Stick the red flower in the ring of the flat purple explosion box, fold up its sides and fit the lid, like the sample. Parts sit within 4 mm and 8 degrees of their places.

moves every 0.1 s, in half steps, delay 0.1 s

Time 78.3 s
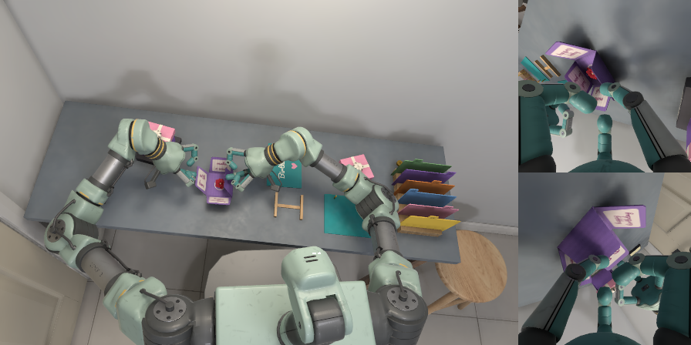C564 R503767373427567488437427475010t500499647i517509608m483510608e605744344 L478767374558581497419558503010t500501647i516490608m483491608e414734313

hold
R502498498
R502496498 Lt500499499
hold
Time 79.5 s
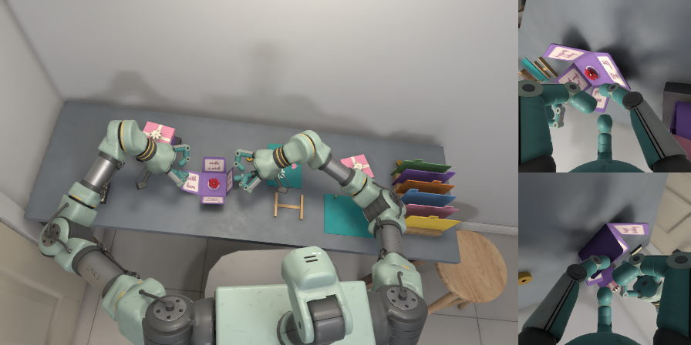C564 R512767373426567488437426475010t500500647i517509608m483510608e613744341 L469767374559581498419559504010t500500646i516490608m483491608e410732310

hold
hold
hold
hold
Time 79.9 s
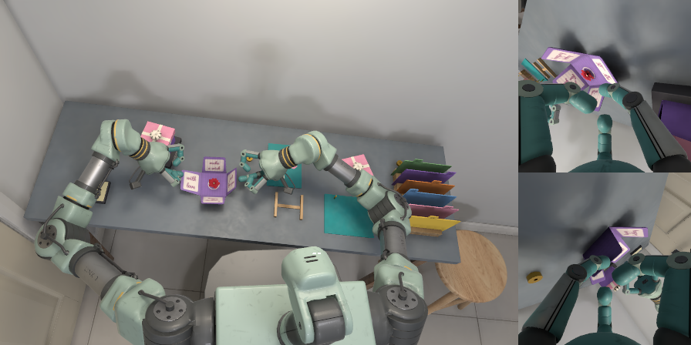C564 R514768373426567488437426475010t500500647i517509608m483510608e614744341 L467767374559581498419559504010t500500646i516490608m483491608e410732310

R502510500496508501500 L497504496500498508500
R498524500491518504500 L495510495499496516500
R496536501489524504500 L493516495500494520500
R492538500489526504500 L491518494500494522500
R487538498489524504500 L493518493502496520500
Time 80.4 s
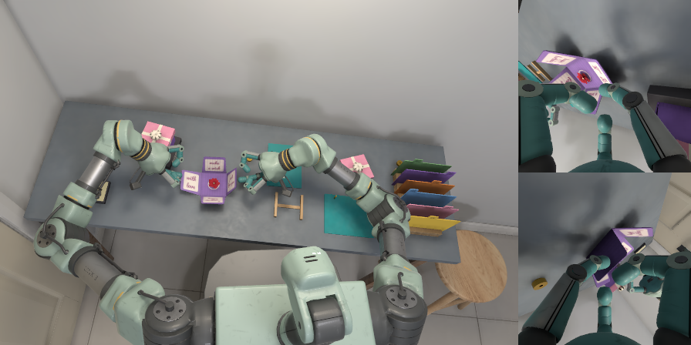C564 R513771373425565492437424484010t500500647i517509608m483510608e614749338 L466769374553585498415553501010t500500646i516490608m483491608e409731310

R482538499489522504500e479542473 L493516493502496520500
R476530501491520504500 L499512494501496518500
R473520499493516503500 L504508497501496514500
R477510498 L510504498
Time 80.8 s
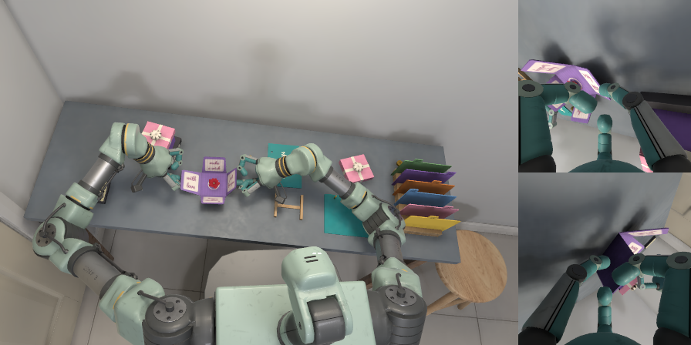C564 R510778374422563498437422497010t500500647i517509608m483510608e611755334 L464773373542591500409542499010t500500646i516490608m483491608e409730310

R484504499 L514500497
R489500498 L516490497498500502500
R494498499500502500500 L516482497
R496498499 L520474498
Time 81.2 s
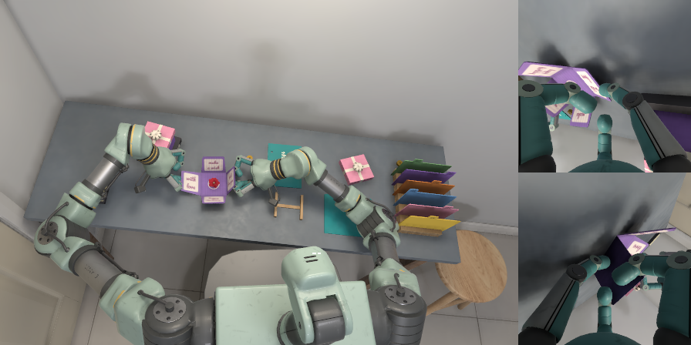C564 R507779374422563499437422499010t500500647i517509608m483510608e609756334 L466773373541591500409541499010t500500646i516490608m483491608e410730312

L522470498
L526470499501500494500
L524474498502500487500
L518482499501500486500
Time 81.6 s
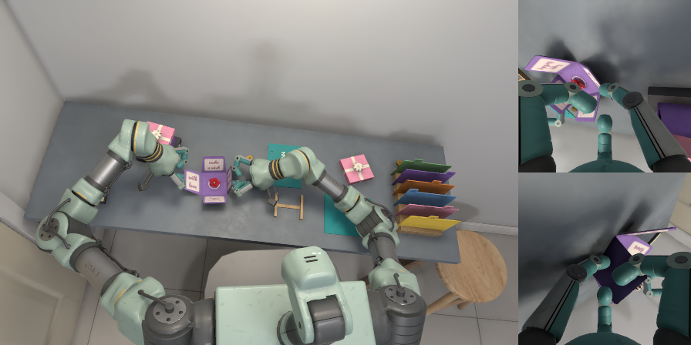C564 R507779374422563499437422499010t500500647i517509608m483510608e608756334 L469769373542591500409542499009t500500646i516490608m483491608e411729313

Lt500500501
hold
hold
L504498497
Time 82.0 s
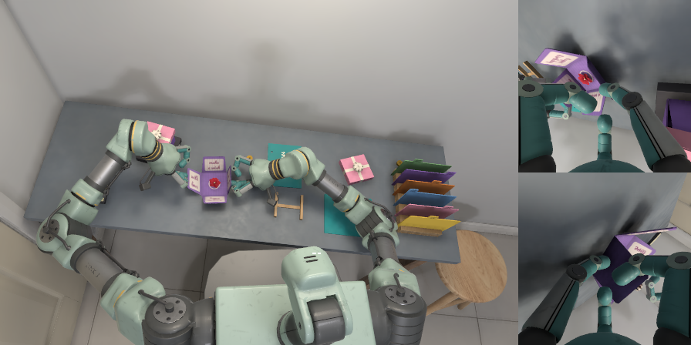C564 R507779374422563499437422499010t500500647i517509608m483510608e608756334 L471767373547588500412547499009t500500647i516490608m483491608e411730312

Lt500501500
L507496497499500496500
L514492497500500488500t500501499
L522488498500500478500
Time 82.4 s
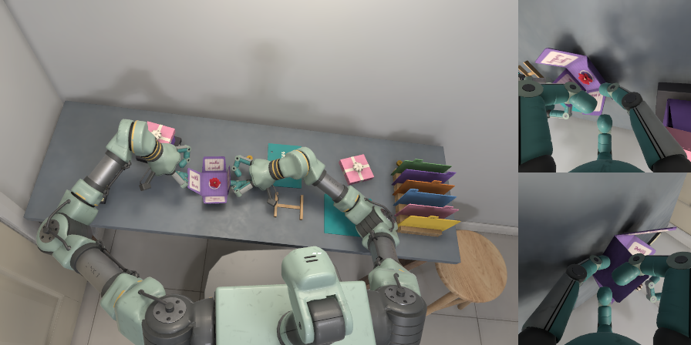C564 R507779374422563499437422499010t500500647i517509608m483510608e608756334 L471767373547588500412547499010t500500647i516490608m483491608e411730312

L528488499501500471500
L532490498500500469500
L535494500501500475500
L532500498501500482500t500500501
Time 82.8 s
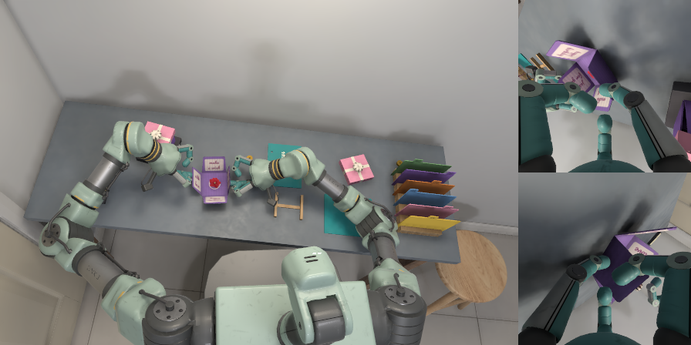C564 R507779374422563499437422499010t500500647i517509608m483510608e608756334 L475765373560580500420560499009t500500646i516490608m483491608e412735311

L528510499
L522514498
Rt500500499 L514512497500500498500
Le511514502
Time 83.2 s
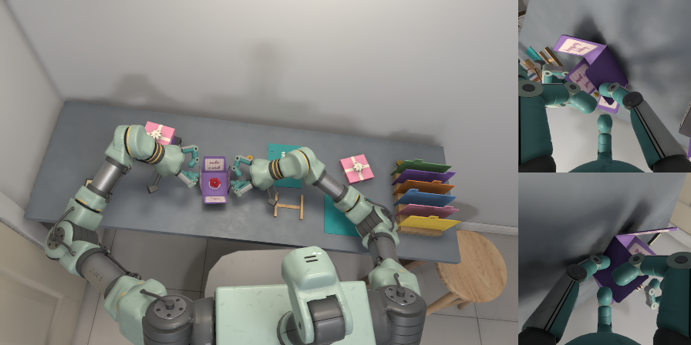C564 R507779374422563499437422499010t500500647i517509608m483510608e608756334 L480767374565576500424565499009t500500647i516490608m483491608e413738311

Rt500501500
Rt500500501
hold
hold
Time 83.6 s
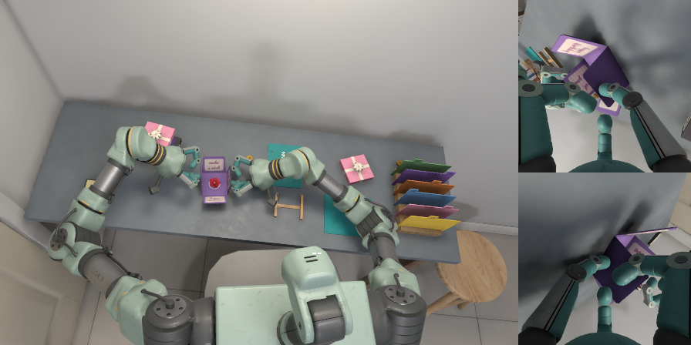C564 R507779374422563499437422499010t500500647i517509608m483510608e608756334 L480768373565576500424565499009t500500647i516490608m483491608e414739310

L510498498500494500500
L518502497500488498500
Rt500500499 L526506497502486498500
L530512496
L530514498502496498500
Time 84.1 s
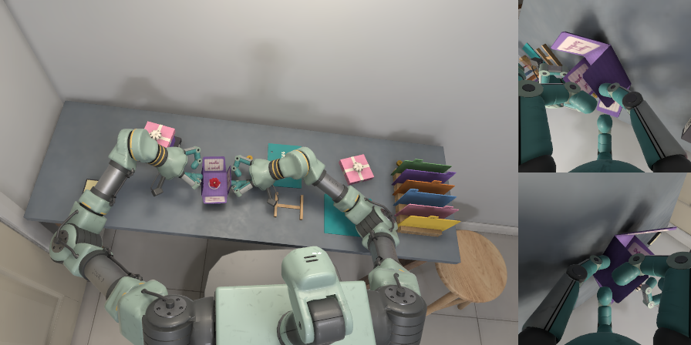C564 R507779374422563499437422499010t500500647i517509608m483510608e608756334 L482768373565576504425565495009t500500647i516490608m483491608e415742309

L528516499499500496500
R502496498 L520512500
L512508498500500498500
R510496500500496500500 L495500497
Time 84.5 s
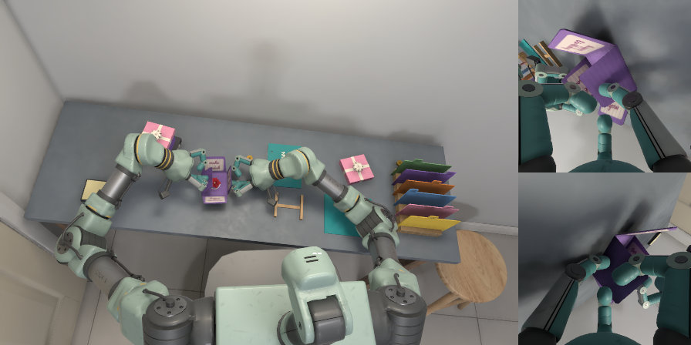C564 R507779374422563499437422499010t500500646i517509608m483510608e608756334 L486771374567574504426567494009t500500647i516490608m483491608e417744310

R519498505500492500500 L477498496
R530494509501490494500 L458498496500500502500
R534490510501490486500 L450502495
R538482507501492473500 L446504494
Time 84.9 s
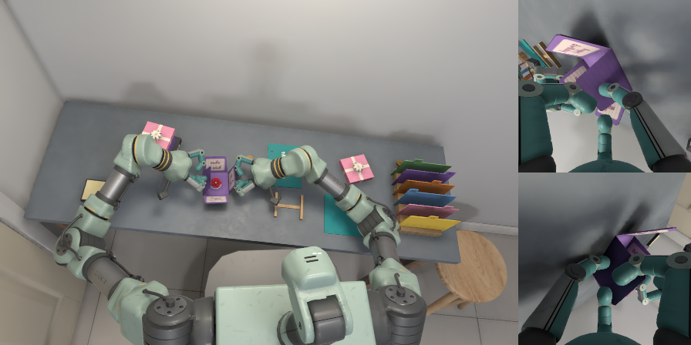C564 R509778375423564496436423497010t500500646i517509608m483510608e610753336 L482771373566575504426567494009t500500647i516490608m483491608e414743308

R537478503502496465500 L446508494501500504500
R541476500501498463500 L443508490497496507500
R545478502502500467500 L442504486494490511500
R547474501503500473500 L449498477487480519500
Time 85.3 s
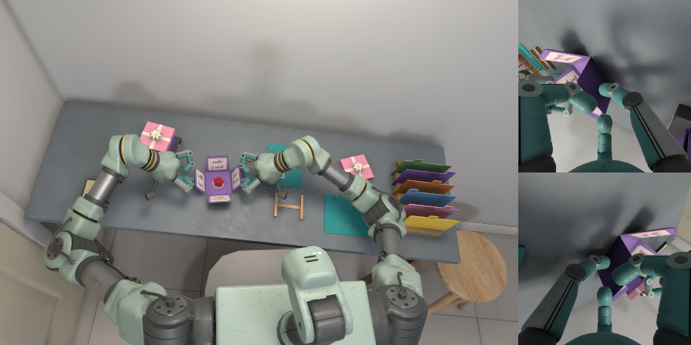C564 R516776376436576495424435495010t500500646i517509608m483510608e612744342 L473773372565576505424565493009t500500647i516490608m483491608e410740304

R545470502502500477500 L461492465484470525500
R539464501502500479500 L477488453481464530500
R533460500500500480500 L492486447480460532500
R524456499502500479500 L504486444482458532500
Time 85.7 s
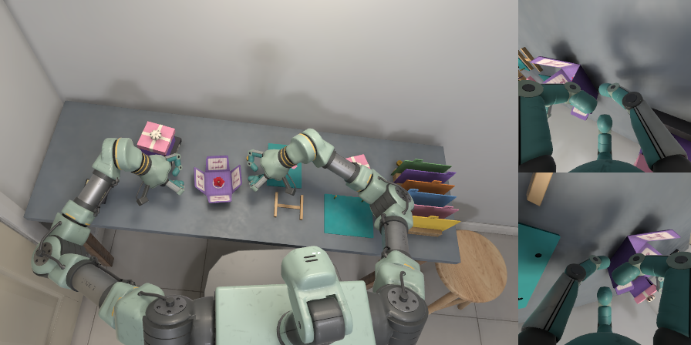C564 R523772376446584496416446494010t500500646i517509608m483510608e615736345 L467773367553584507419553476009t500500647i516490608m483491608e406736300

R518454499502500479500 L512484443484456532500
R514454499503500481500 L517484442486454531500
R510454498501500482500 L522484443488454531500
R508456499501500482500 L524486445489454530500
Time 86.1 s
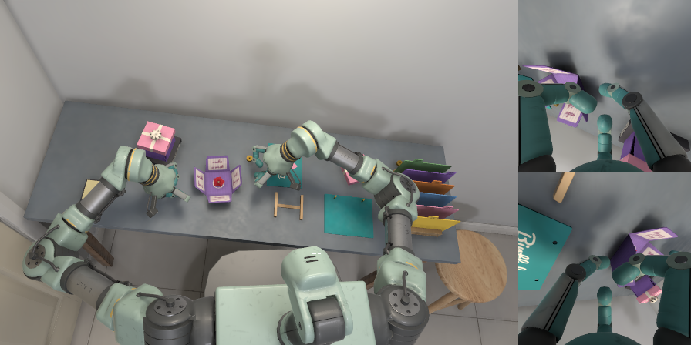C564 R526765376457590497410456494010t500500646i517509608m483510608e614728349 L468771358534594510421534449009t500500647i516490608m483491608e404734300

R506458499501500482500 L526486446491454530500
R504466499501500482500 L522488457495456527500
R502472500501500486500 L520490466496460523500
R502482498502500489500 L512494479497472517500
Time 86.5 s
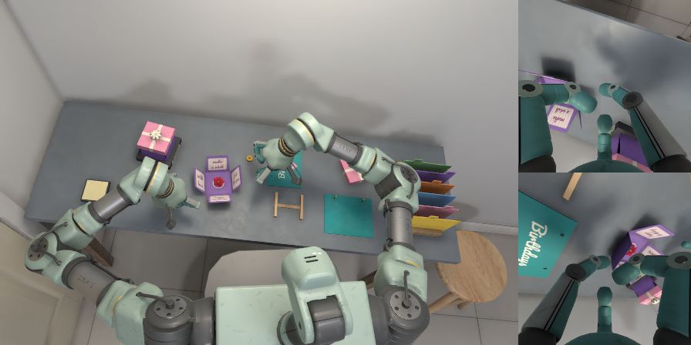C564 R527760377465594497407465494010t500500646i517509608m483510608e610720353 L471769351518598513430522432009t500500647i516490608m483491608e407732305

R502488498501500494500
L503496495
L504496497500498500500
R502498498 L502496498
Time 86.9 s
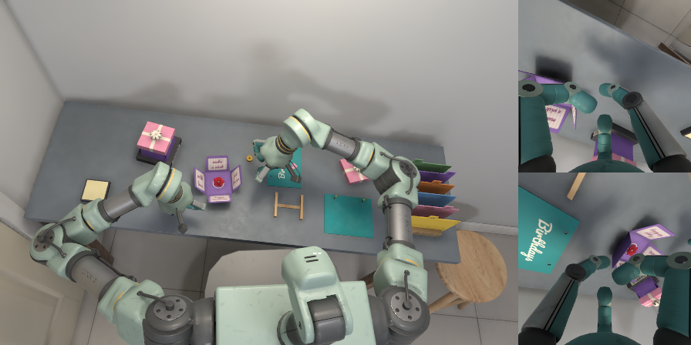C564 R527758377468595497405468493010t500500646i517509608m483510608e609718354 L471769349511599513436517425009t500500647i516490608m483491608e408732307

hold
hold
Rt500498502i500501503m500500502
Rt500482507i505504517m494503517
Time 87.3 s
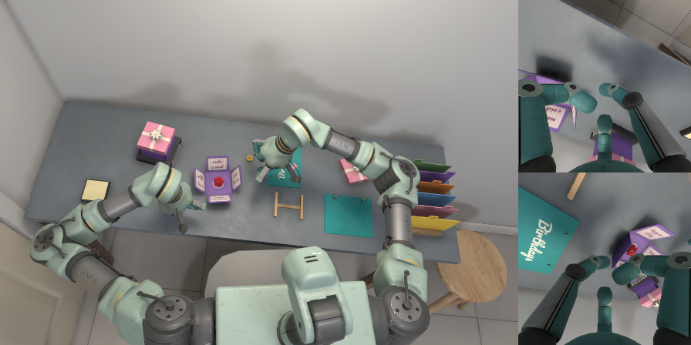C564 R527758377468595497405468493010t500499647i517509608m483510609e609718354 L471769349512598513436518425009t500500647i516490608m483491608e408732307

Rt500459509i524514535m476514535
Rt500431501i545526535m455526535
Rt500437494i548528521m452528521
hold
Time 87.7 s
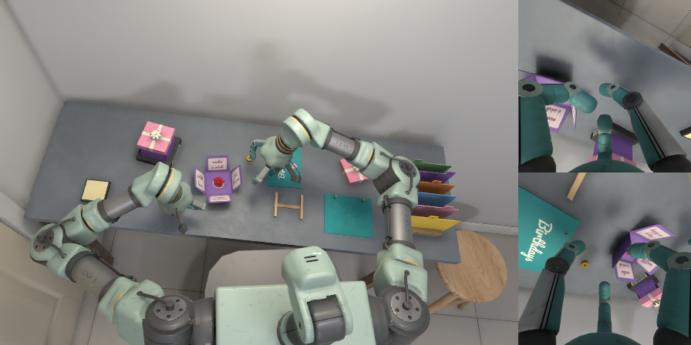C564 R527758377468595497405468493112t500437653i555532648m445532648e609718354 L471769349512598513436518425009t500500647i516490608m483491608e408732307

Rt500481494i516509499m484509499
Rm495503499
hold
R512494500502494498500t500509500i493496500m506497500
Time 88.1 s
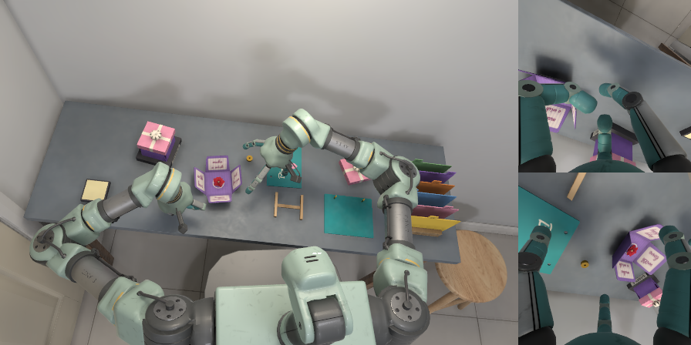C564 R527758377468595497405468493142t500418647i571541647m429541647e609718354 L471769349512598513436518425009t500500647i516490608m483491608e408732307

R542488504505482495500t500515500i489494500m511494500
R578482514510470490500t500512500
R620482520513460485500t500508499i491495499m509495499
R647486525513456483500t500505500i491494500m509495500
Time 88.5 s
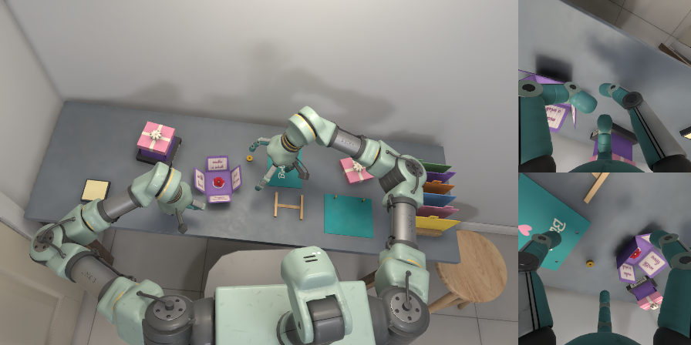C564 R536756378473596498406473480121t500432647i560535647m440535647e616713353 L471769349512598513436518425009t500500647i516490608m483491608e408732307

R666492528511454484500t500504500i490494500m510494500
R670498529511456484500t500505500i490494500m510494500
R673502530509456484500t500506500i490494500m510494500
R670504529509456484500t500507500i490494500m510494500
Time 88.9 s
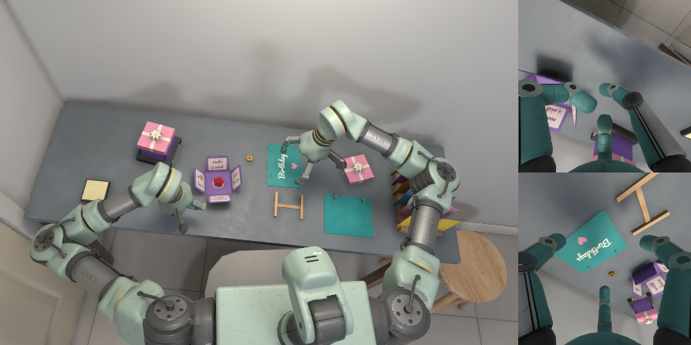C564 R562756383482598499412483456099t500439647i548528647m452528647e632706346 L471769349512598513436518425009t500500647i516490608m483491608e408732307

R671506531507456482500t500508500i490494500m510494500
R670510529507456482500t500508500i490494500m510494500
R666514530505454483500t500509500i490494500m510494500
R653518526505454483500t500508500i489494500m510494500
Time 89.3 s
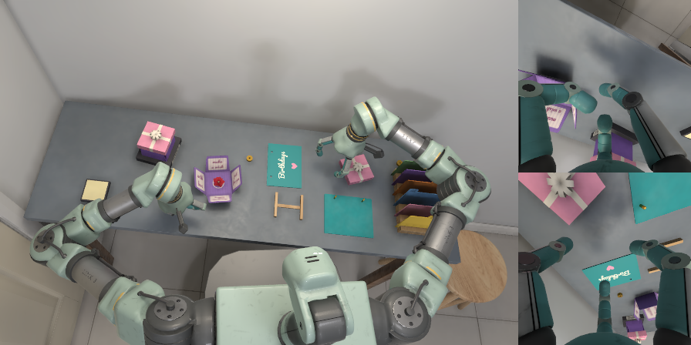C564 R593758389492600499426493433072t500450647i535520647m465520647e644701339 L472769349512598513436517425009t500500647i516490608m483491608e408732307

R624522519503456483500t500510500i494497500m506497500
R590520513503464485500t500512500i495497500m505497500
R552514506502476489500t500512500i497498500m504498500
Rt500503499i497498499m503498499
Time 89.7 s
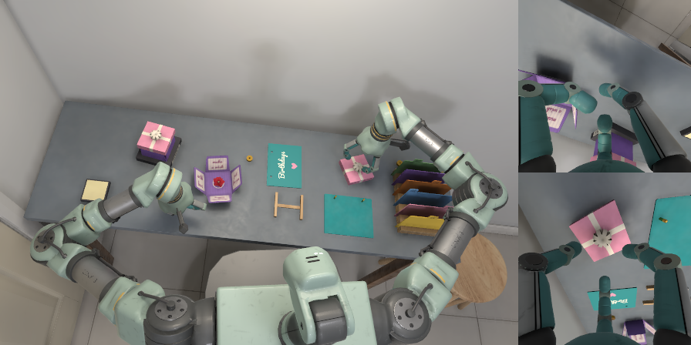C564 R607762391499600499439499421055t500462647i529517647m471517647e649699335 L472769349512598513436517425009t500500647i516490608m483491608e408732307

Rt500510497i485491495m515491495
Rt500503500i499499500m501499500
Rt500511498i490494497m510494497
Rt500500501i507504502m494504502
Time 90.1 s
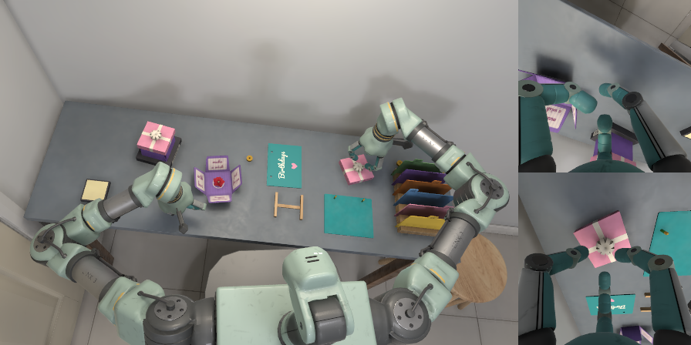C564 R608762392500600500440500420039t500469646i522513645m478513645e649699335 L472769349512598513436517425009t500500647i516490608m483491608e408732307

hold
R498496498m493504502
R495496497i503502501
hold
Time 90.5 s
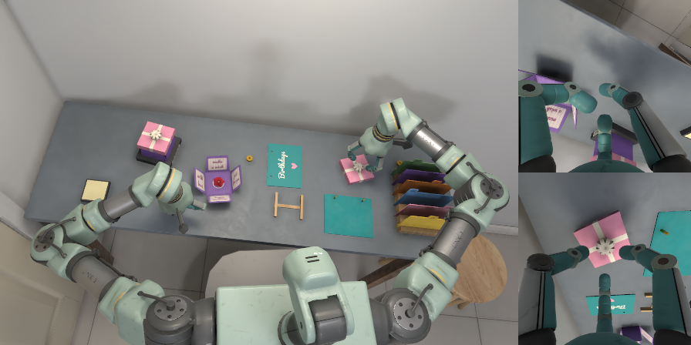C564 R608762392500600500440500420047t500468646i527515646m473516646e649699335 L472769349512598513436517425009t500500647i516490608m483491608e408732307

hold
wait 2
Lt500502501i501500502m500500502
Lt500519506i506497517m494497517
Lt500547508i525486535m476486535
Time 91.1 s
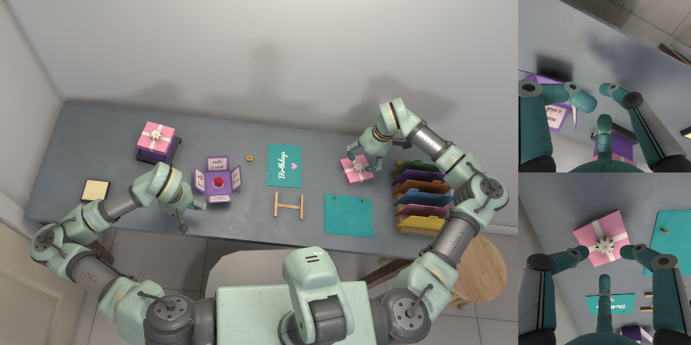C564 R607762392500600500440500420048t500468646i528516647m473516647e649699335 L472769349512598513436517425013t500504648i517490612m483490612e408732307

Lt500567502i545474536m455474536
Lt500560495i548472521m452472521
Lt500540491
Lt500519494i516491499
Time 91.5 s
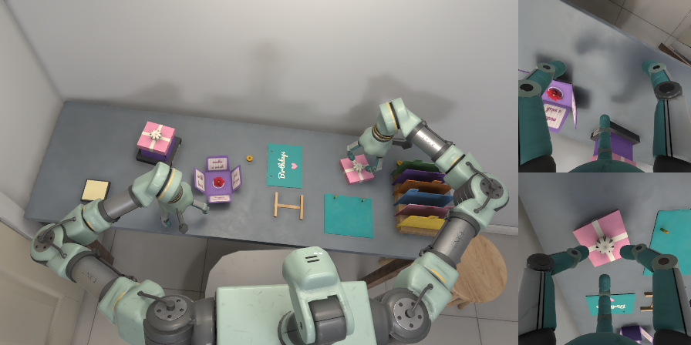C564 R607762392500600500440500420048t500468646i528516647m473516647e649699335 L472769349512598513436517425135t500574649i566462647m434462648e408732307

Lm495497499
hold
R502504498i498499500m501499500
R502522498t500505499i493496498m507496498
R504542497500502500500t500501500i498499500m501499500
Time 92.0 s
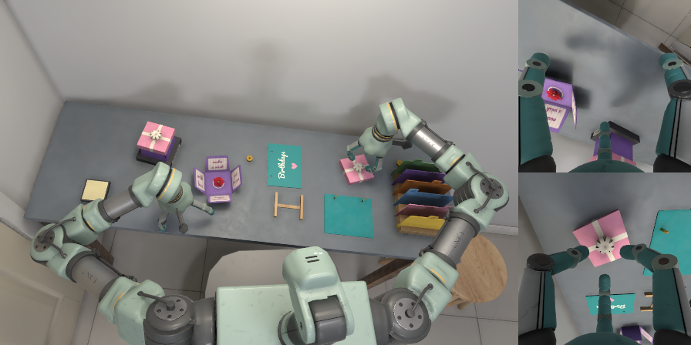C564 R607762392500600500440500420047t500468646i527515647m473516646e649699335 L472769349512598513436517425142t500582647i571459647m429459647e408732307

R504554497t500506498i492496497m508496497
R502556498t500499501i502502501m498501501
R502548498
R500534498502500500500
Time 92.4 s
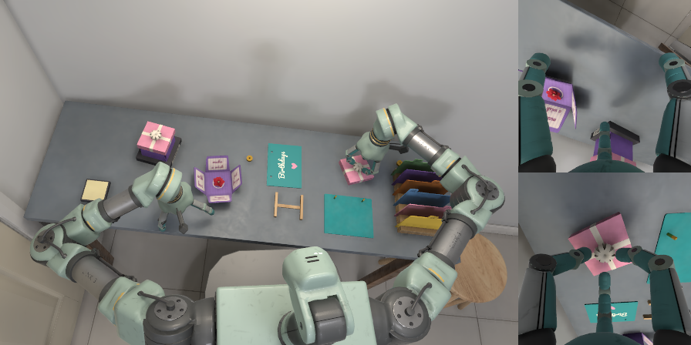C564 R608770391500600499439499420038t500471646i522513645m477513645e649704335 L472769349512598513436517425142t500582647i571459647m429459647e408732307

R500518498
hold
hold
hold
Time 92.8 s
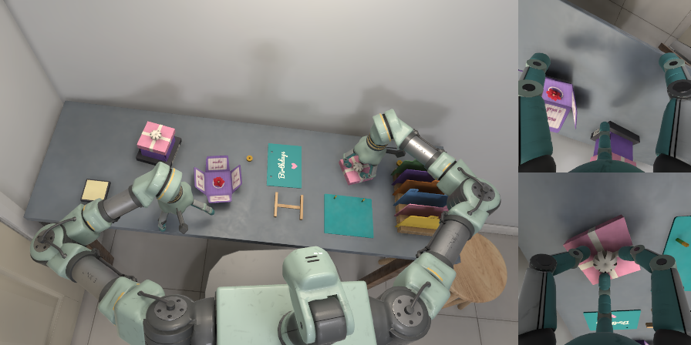C564 R608774391500600500439500420043t500470647i525515647m475515647e649705334 L472769349512598513436517425142t500582647i571459647m429459647e408732307

Rt500503500i498498500m502499500
Rt500505500i496497500m504498500
Rt500505500
Rt500505500i496497500m504498500
Rt500505500i496498500m504497500
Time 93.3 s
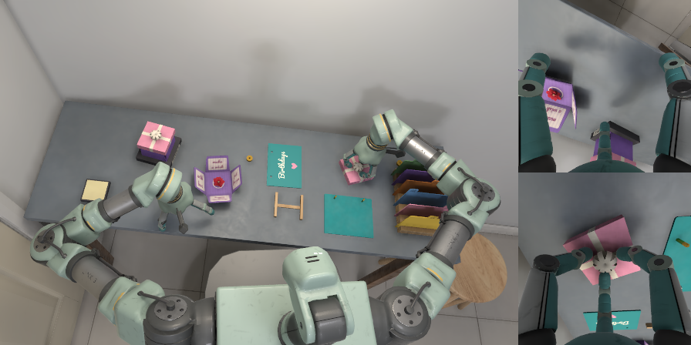C564 R608774391500600500439500420034t500475647i522512647m478513647e649705334 L472769349512598513436517425142t500582647i571459647m429459647e408732307

Rt500505500i495498500m504497500
Rt500503500i495498500m504497500
Rt500503499i497498499m503498499
Rt500506497i493495496m508496496
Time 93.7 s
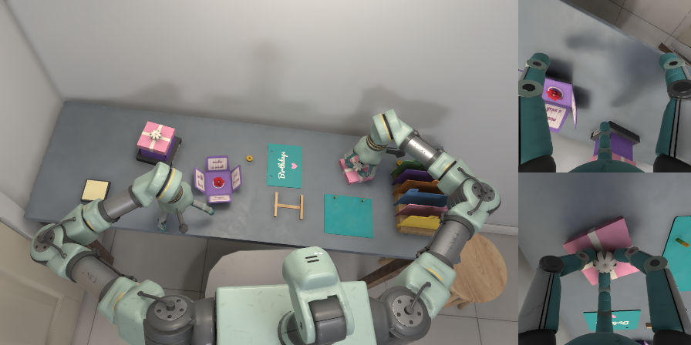C564 R608774391500600500439500420029t500477647i520512647m480511647e649705334 L472769349512598513436517425142t500582647i571459647m429459647e408732307

Rt500507496i492495495m509495495
Rt500507497
hold
Ri492496497
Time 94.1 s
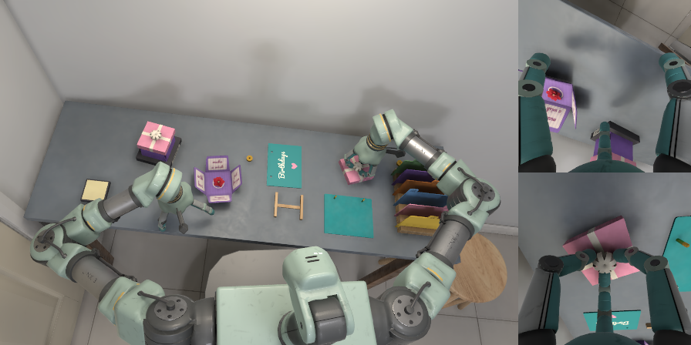C564 R608774391500600500439500420028t500478646i519511646m481511646e649705334 L472769349512598513436517425142t500582647i571459647m429459647e408732307

Rm508496497
hold
hold
R495480497 L504498499
R487462496 L508498499500498500500
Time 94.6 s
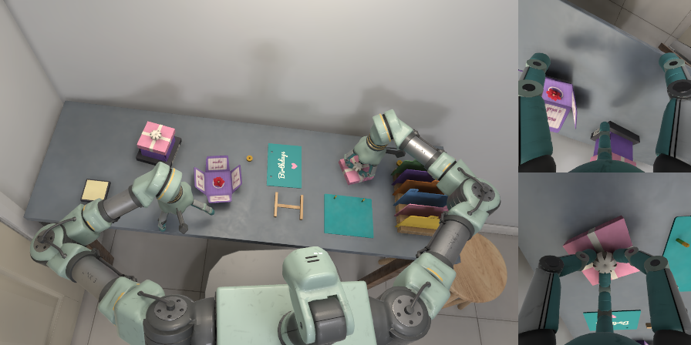C564 R608774391500600500439500420028t500479646i519511646m481511646e649705334 L472769349512598513436517425142t500582647i571459647m429459647e408732307

R465438496 L512498498
R438424495498502502500 L512498498
R402420496495502505500 L512498498500498500500
R375424495489506508500 L510498498
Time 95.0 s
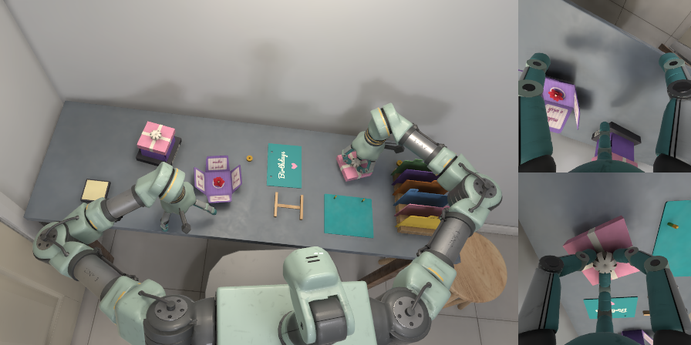C564 R600764391499600500439499421028t500479646i519511646m481511646e646700337 L473769349511598513437517425142t500582647i571459647m429459647e409733308

R355434495486506511500 L512498498500496500500
R346444493484508511500 L510498500
R342454493484508511500 L508498499
R340462492484508513500
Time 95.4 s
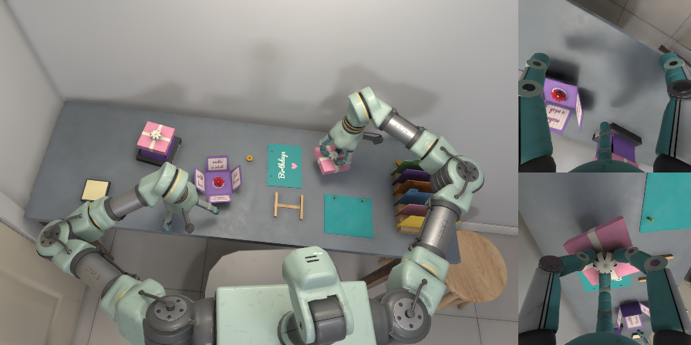C564 R576754390493599492436489424028t500479646i519511646m481511646e632697347 L475769350511599513438517424142t500582647i571459647m429459647e410733310

R338468492482508514500
R338474492482508514500 L502496498
R338480492480508514500
R338484494480508514500
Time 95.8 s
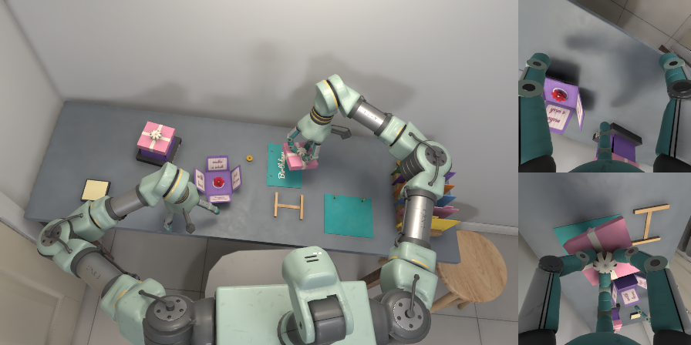C564 R547750389485597481434476429028t500479646i519511646m481511646e613697355 L475769349511598513438517424142t500582647i571459647m429459647e410733310

R338488494480508514500
R338492494480510514500
R344498493478510514500
R356506493478510514500
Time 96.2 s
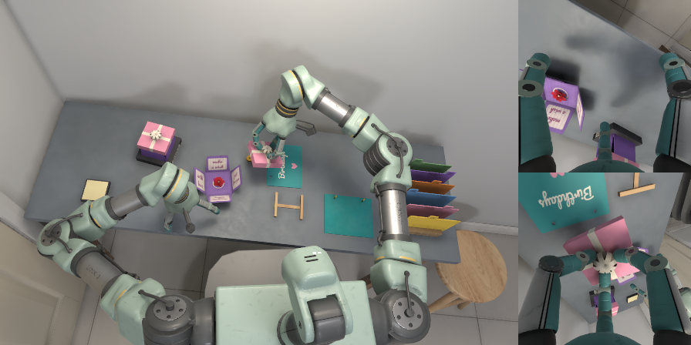C564 R524749389478593472433465435028t500479646i519511646m481511646e591699359 L475769349511598513438517424142t500582647i571459647m429459647e410733310

R383514494480508514500
R413520494482508512500
R450516495
R477508496493504505500
